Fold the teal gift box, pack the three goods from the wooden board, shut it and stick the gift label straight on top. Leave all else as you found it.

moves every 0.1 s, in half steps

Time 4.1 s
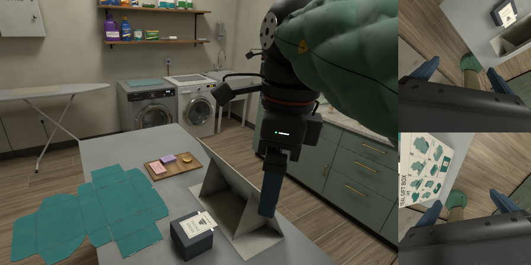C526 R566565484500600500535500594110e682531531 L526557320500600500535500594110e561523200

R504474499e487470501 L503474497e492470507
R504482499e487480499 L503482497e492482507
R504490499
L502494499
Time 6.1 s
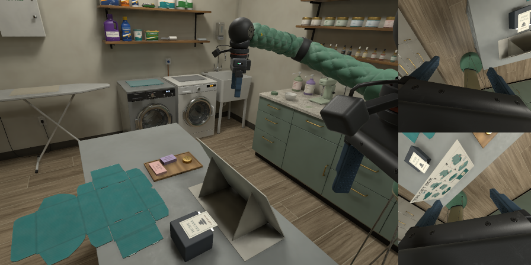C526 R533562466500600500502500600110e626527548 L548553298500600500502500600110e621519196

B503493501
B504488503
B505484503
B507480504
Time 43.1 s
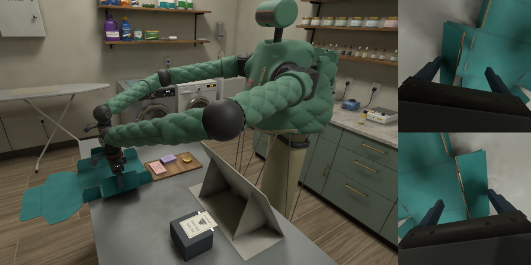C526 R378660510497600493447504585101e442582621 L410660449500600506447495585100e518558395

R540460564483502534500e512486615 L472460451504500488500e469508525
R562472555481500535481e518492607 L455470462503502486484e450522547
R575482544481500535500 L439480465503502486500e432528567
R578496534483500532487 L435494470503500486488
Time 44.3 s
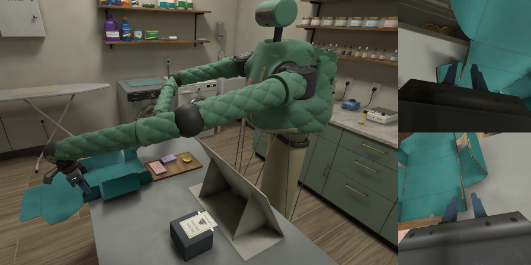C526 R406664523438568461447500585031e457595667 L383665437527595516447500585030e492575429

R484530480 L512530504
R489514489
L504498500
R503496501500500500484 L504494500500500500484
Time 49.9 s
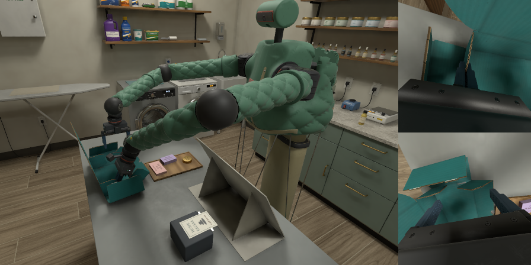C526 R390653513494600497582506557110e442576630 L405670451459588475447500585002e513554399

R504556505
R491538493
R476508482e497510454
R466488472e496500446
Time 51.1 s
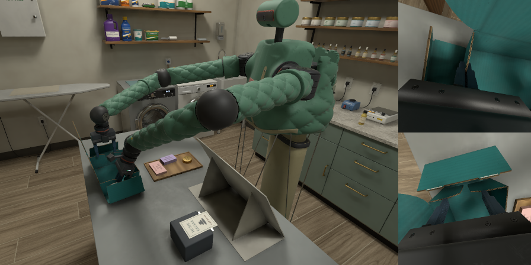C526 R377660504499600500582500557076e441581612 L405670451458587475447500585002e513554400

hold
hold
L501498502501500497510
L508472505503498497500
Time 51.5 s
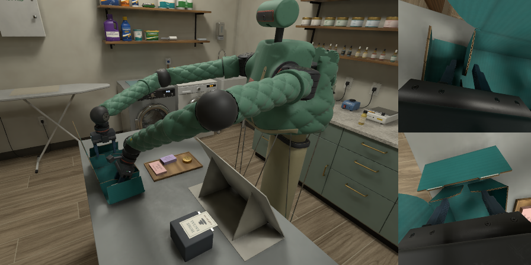C526 R377660504499600500582501557075e441581612 L406671451460588475447500585038e513555400

L519434510509496495508e510468492
L524406512514496492500e520454484
L527398513516496492520e526456479
L531410503518496491500e536470471
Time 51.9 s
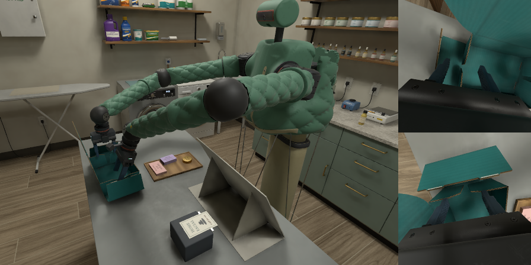C526 R377660504499600500582501557075e441581612 L411653453465592483445495583066e518545395

L535426484521496492535e546484463
L540458459526500494500e562504450
L541488435529502497500e579524439
L534502438525502499500e565534451
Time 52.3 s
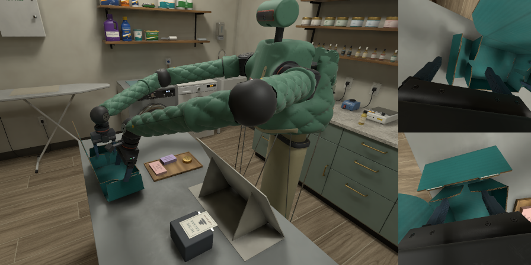C526 R377660504499600500582501557075e441581612 L418647443468595500444482581100e533543384

L518504469e523522482
L503500497
L498496507
hold
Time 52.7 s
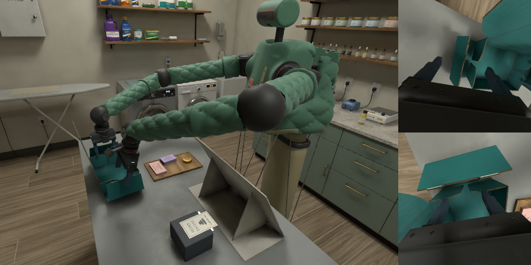C526 R377660503499600500582501557075e441581612 L419647442469595503444479581100e537545381

L500516504503498507500
L495546504508496521500
L494566507512496530500
L493566509512496532500e508566493
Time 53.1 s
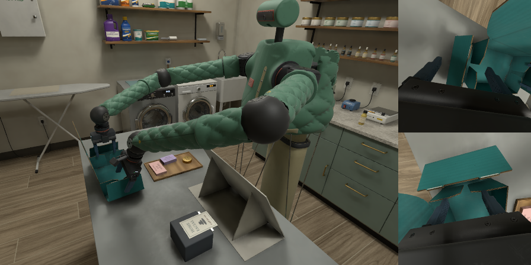C526 R377660503499600500582501557075e441581612 L418657442455589507446467578100e540552378

L490564513511494528500
L490560513510494526500
L486542520508496521500
L479518529
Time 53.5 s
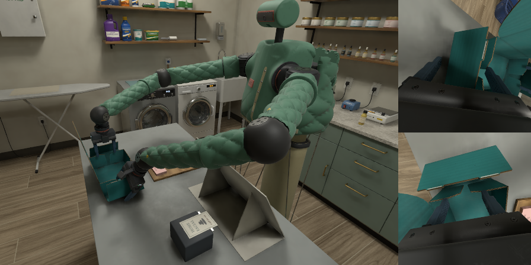C526 R377660503499600500582501557075e441581612 L415668445442580511450453573100e543565377

L476486537
L479464534503500501500e467490519
L484454530503500503500e475482514
L480454531503500503500
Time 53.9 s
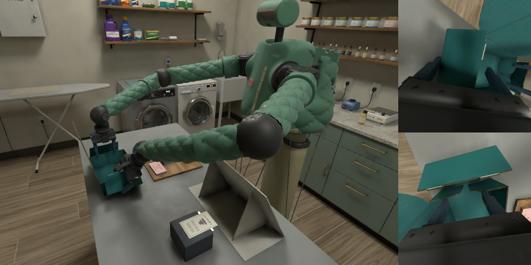C526 R377660503499600500582501557075e441581612 L411662451441580512450452572101e539564379

L478462537503500503500
L473464541503500503488
L472474543
L470478546503500501469e456502530
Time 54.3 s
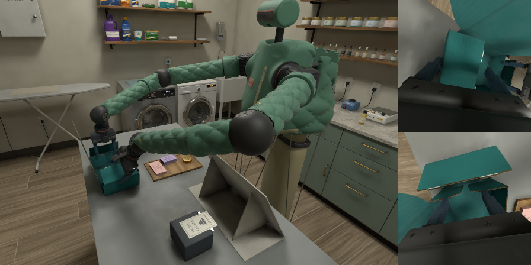C526 R377660504499600500582501557075e441581612 L405655459439578514451450571088e534563382

L482490531503500501500e466504524
L500500506501500502485e487504509
L512512491497500499500
L515516488492500495500
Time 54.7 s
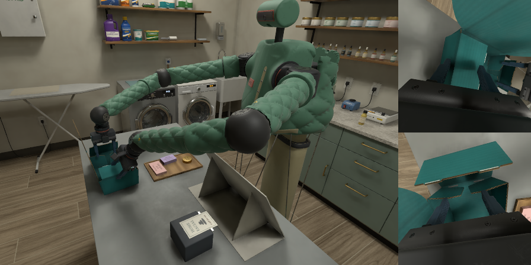C526 R377660503499600500582501557075e441581611 L405656460440579513450451572063e532562384

L509508490491500493500
L504504499
hold
L503498503500500500491
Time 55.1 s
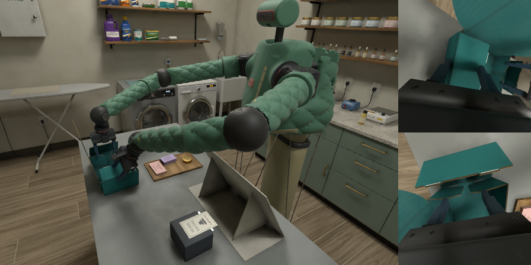C526 R377660503499600500582501557075e441581612 L406657459442581510449455573063e531561384

hold
hold
hold
L501498502500500500491
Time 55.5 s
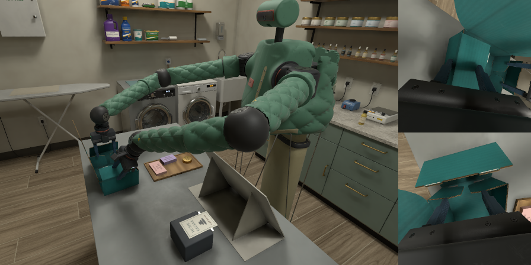C526 R377660503499600500582501557075e441581612 L406657459442581510449455573045e531561384

L504504499492500495500
L508514493480500486500
L507516495480500486500
L504508499488500492500
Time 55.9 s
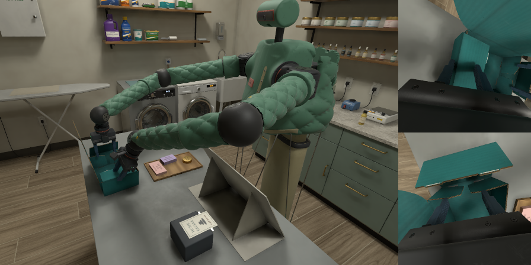C526 R377660503499600500582501557075e441581612 L407660457448585501447466578045e527559387

hold
L502498499499500498492
L502498499500500500500e488498509
Le488498509
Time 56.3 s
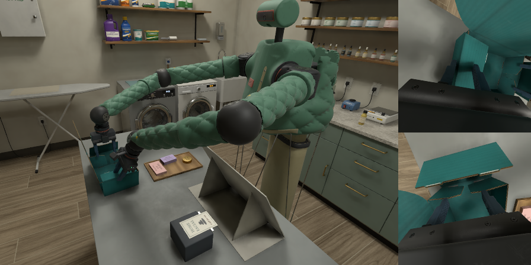C526 R377660503499600500582501557075e441581612 L407660457449586501447467578037e527558387

hold
hold
L501506504492500495500
L500522504477500485496
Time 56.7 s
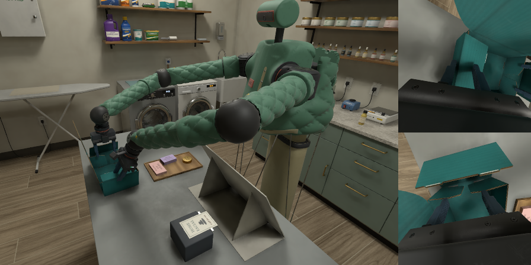C526 R377660503499600500582501557075e441581612 L407660457449586499446469578037e526557388

L500534504468500478500
L501540504467500476494
L504538499473500480500e438506556
R505518507499500498505 L507538495482500486492e456512543
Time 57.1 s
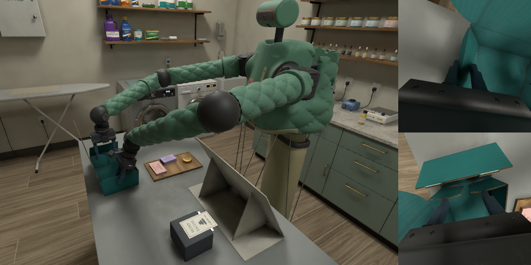C526 R377660503499600500582501557075e441581611 L407667457463590479444496583025e514555398

R510492515 L510538492488500492500e472518528
R519450531 L510542492494500496490
R509420546 L508534493
R493418554 L510524494
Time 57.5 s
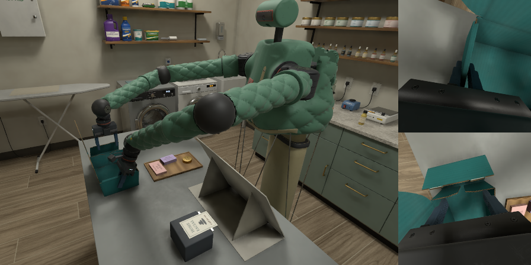C526 R379651510500600500582500557080e441577619 L408673455465591476444500583015e512557400

R489446545 L510516494
R494476524 L507512497500498500500
hold
L504506499500500500493
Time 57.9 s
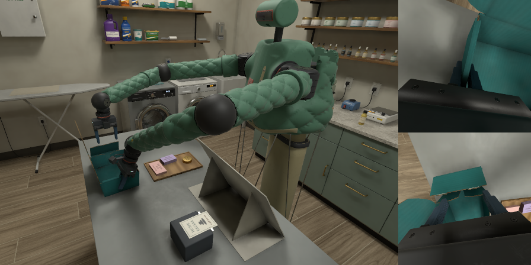C526 R377646514500600499582500557080e441574624 L408674455465590476443500582014e513558400

L504504499
R503496501
hold
R503496501500500500505
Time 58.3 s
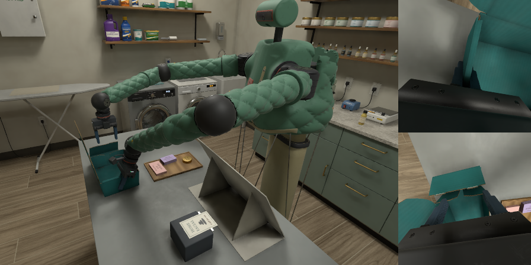C526 R377646514500600500582500557080e441574624 L409675454465590476444500583009e513558400

R503496501500474500500e496500474 L503508501
R503496501500432500505 L503522501
R503496501500400500500 L503534501e482530520
R501502502500392500505 L503544501
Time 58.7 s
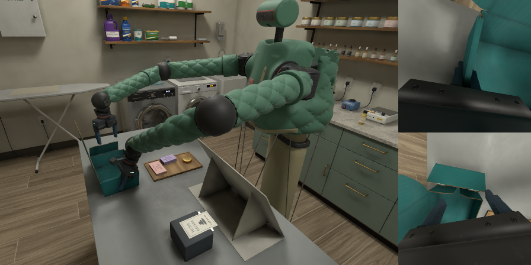C526 R378645514500600500544500590095e441573624 L409676454464590476444500583009e512559400

R498502501500390500500 L503546501
R498504501500392500505e499508481 L503550501
R497500499500388500500 L503550501
R497498499500392500500e497496482
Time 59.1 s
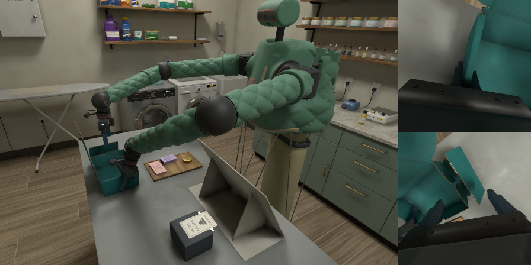C526 R377646514500600500468500595100e441573623 L409677454466591476444500583009e512560401

R492500501494420502500 L500548500
R479500506483460506500 L500546500499500503500
R472504511473492508500
R468504512471502507500
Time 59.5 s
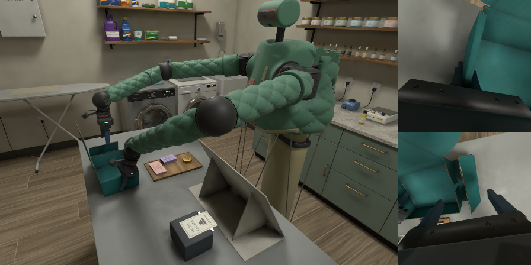C526 R373647515497599487444509582100e441574628 L409677455467592477443500582009e512560401

R468502510471504507500
R469502508471504507500
R477500507477502507500
hold
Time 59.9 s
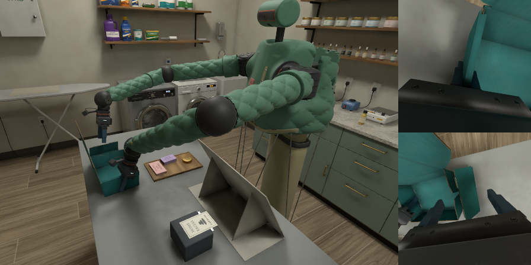C526 R368648517492595470445521581100e443580636 L409677455467592477443500582009e512560401

R497496499 L499544498
hold
hold
hold
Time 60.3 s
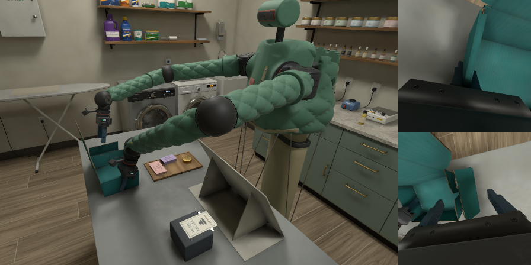C526 R367647517492595470445521581100e444580637 L409677455467592477443500582009e512560401

hold
R502500499
R501500497
hold
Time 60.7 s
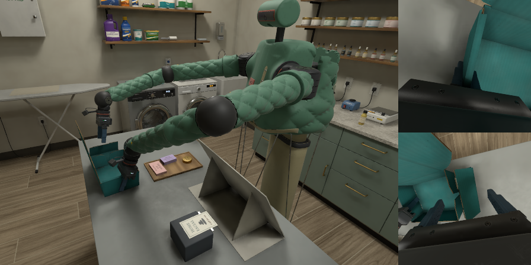C526 R367648517492595470445521581100e444580637 L409677455468592477443500582009e512560401

hold
hold
L497544499
L497546499
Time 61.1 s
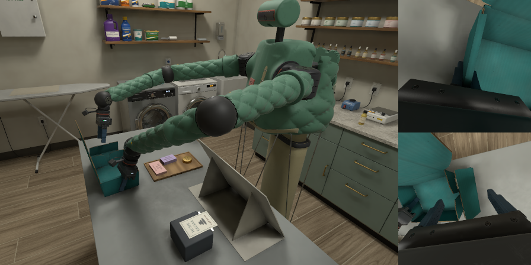C526 R367648517492595470445521581100e444580637 L409677455468592477443500582009e512560401

hold
R500500500
hold
hold
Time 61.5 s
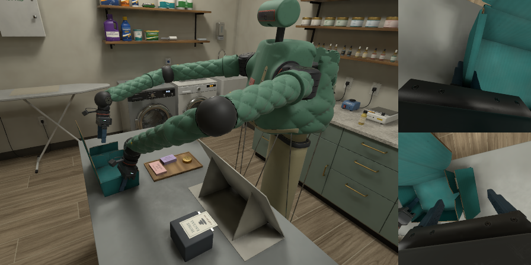C526 R367648517492595470445521581100e444580637 L409677455468592477443500582009e512560401

hold
hold
hold
hold
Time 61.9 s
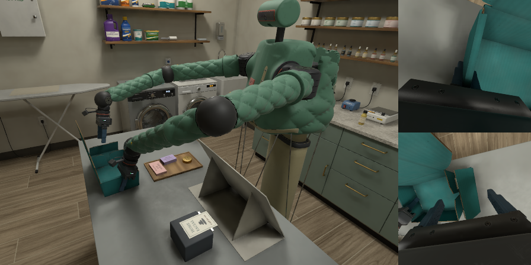C526 R367648517492595470445521581100e444580637 L409677455468592478443500582009e512560401

L497524499
L497506499e494510507
L497510499e491510510
L499520498
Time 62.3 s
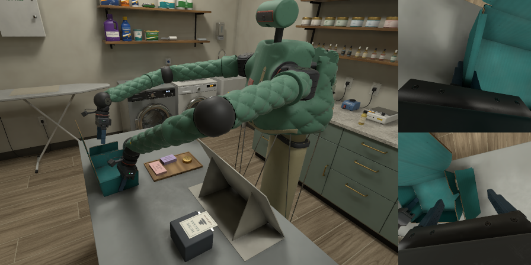C526 R367648517492595470445521581100e444580637 L408677455468592478444500583009e512560401

L504528499
L504536499
L504540499
L504544499
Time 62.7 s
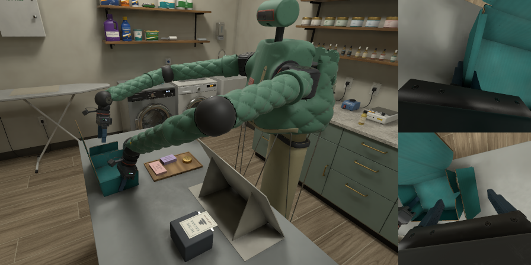C526 R368647517492595470445521581100e444580638 L408677455468592478444500583009e512560401

hold
L503546497
hold
hold
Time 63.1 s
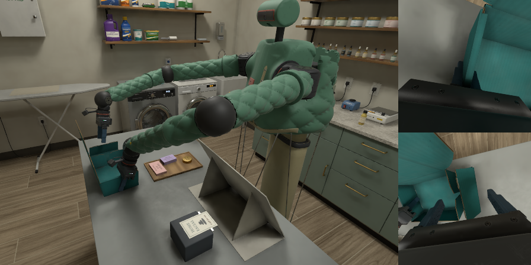C526 R367648517492595470445521581100e444580637 L408678455468592478444500583009e512560401

hold
hold
hold
hold
L505522496
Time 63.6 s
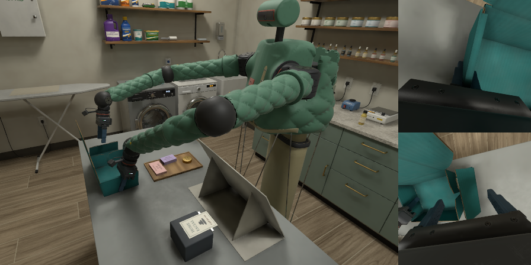C526 R367648517492595470445521581100e444580637 L408678455468592478444500583009e511561401

L505506496e494508507
L503510497
L504518499
L503526497
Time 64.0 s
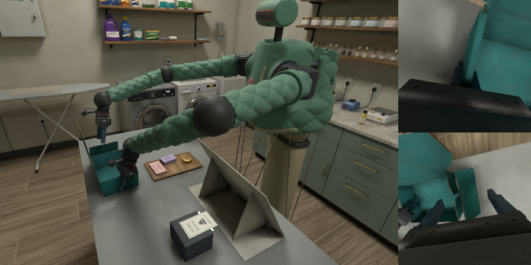C526 R367648517492595470445521581100e444580638 L409678455468592478444500583009e512559401

L503534497
L503540497
L503544497
L503546497
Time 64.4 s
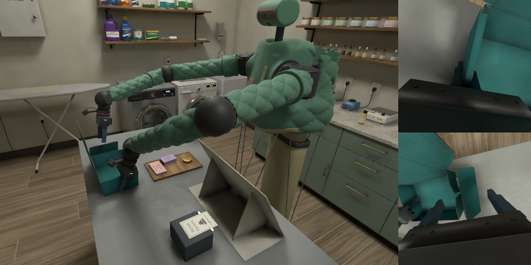C526 R368647517492595470445521581100e444580637 L409678455468592479444500583009e512560401

L505548496
hold
hold
hold
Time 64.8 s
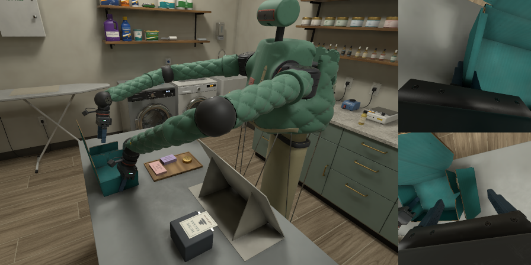C526 R367648517492595470445521581100e444580637 L409678455469592478444500583009e512561401

hold
hold
R497524499487502501500 L499524496
R497550499474506499500 L495504498495502508500e491506510
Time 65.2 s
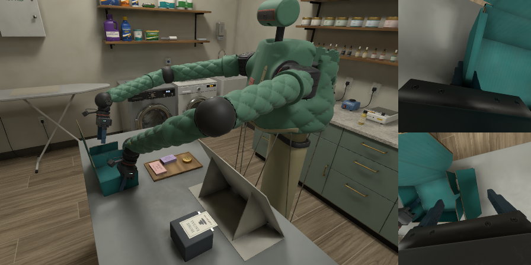C526 R367651517491593465445525580100e444581638 L409678455469593479444500583009e511561401

R500568500469508497500 L493500498
R503556492468508500500
R508552488468508501500e520568507
R514546482470506501500e519564499
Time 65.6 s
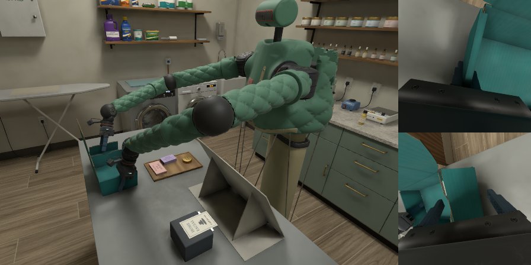C526 R367664515489583446450543575100e449595644 L408677455468592478445500583009e512559401

R521526471481504501500e508542482
R527506464e499522468
R525480465
R523466470
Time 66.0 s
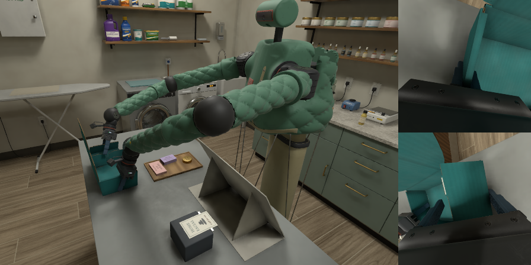C526 R371664508488580441451547573100e450598644 L408677455467592478445500583009e512559401

R523462470
R524466467
R527470464
R527474464500500500489
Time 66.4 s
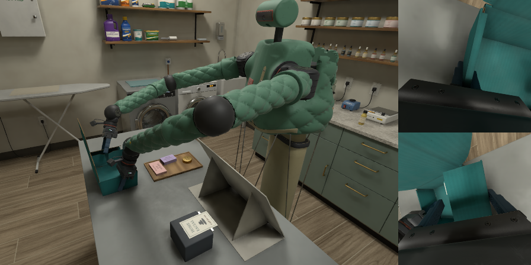C526 R375658502488580441451547573100e449596642 L408677455467592478445500583009e512559401

R530480461 L502506499496500506500
R527486464500500500470e492500462
R513496484
R504500499497498499486
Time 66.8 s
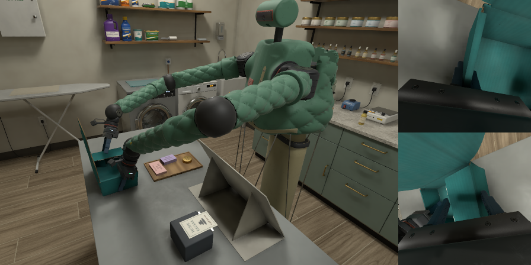C526 R377656498487581442451545574065e447594639 L408677454466592479445498583009e513559400

R499510509499498498500 L497506503
R497510510500500500490
R498508507
R503504501502500499491
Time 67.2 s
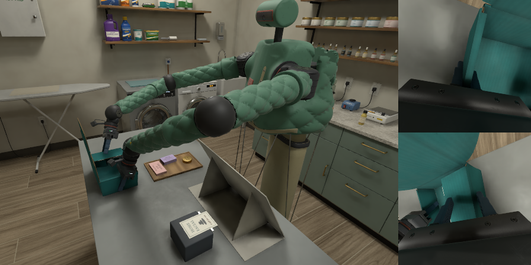C526 R376658500487581443450544575047e448595640 L408677455466592478445499583009e512559400

R500510504511500506500
R500516504520500514491
R498514505518500512500
R503508501511500506500
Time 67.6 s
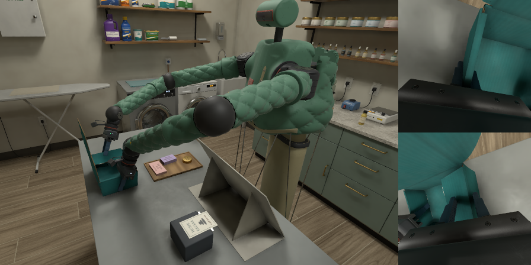C526 R376660501481586452448533579038e446592638 L408677455467592478445500583009e512559401

R504516500514500509500
R504528500525500516495e488486451
R503538501532498522500
R503548501531498520490
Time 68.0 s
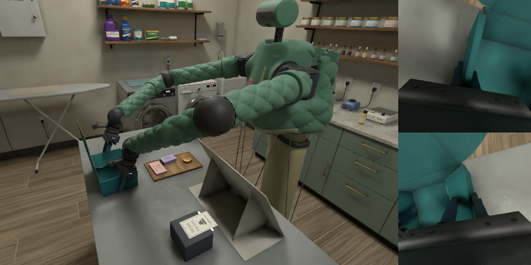C526 R375664502470590468445511583027e444587633 L408677454468592478444501583010e512560401

R503554503525500516493
R503546501516500507490
R502540506508500503494
R501536508502500499490
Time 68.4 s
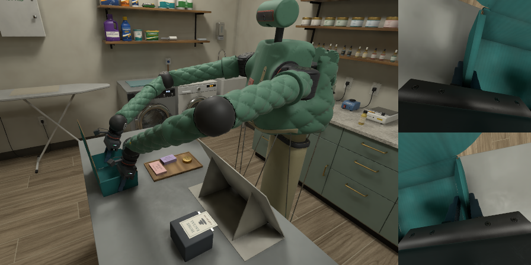C526 R375671503464590477444500583022e444588628 L408677455468592478444501583009e512560401

R499536509499500498490
R495530510499500498487 L499504503
R500524504
R503522501
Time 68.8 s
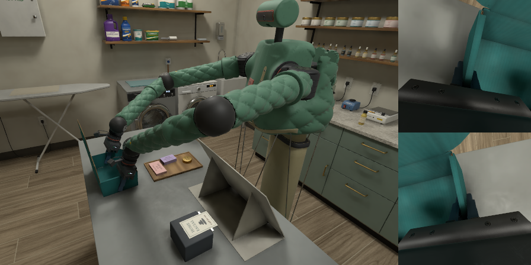C526 R374674504465590476444500583011e444590628 L408677455467592478444500583009e512560401

R503526501
R503536501502500499497e503520475
R503542503e503520473
R504546500
